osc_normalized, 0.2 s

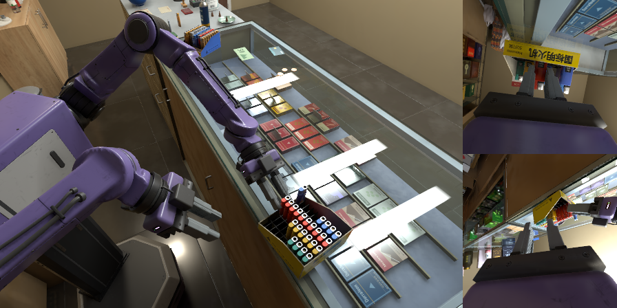R 577 6 157, 64 18 -74, -27 96 0, 30. L 686 163 55, 67 -55 -49, 63 77 0, 23. Camera 713 -196 610, -26 63 -74, 94 33 -5

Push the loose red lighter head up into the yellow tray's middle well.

[0.085, 0.007, -0.077, 0.054, -0.091, 0.107, 0.36, -0.013, 0.007, 0.037, 0.001, -0.005, 0.001, 0.26]
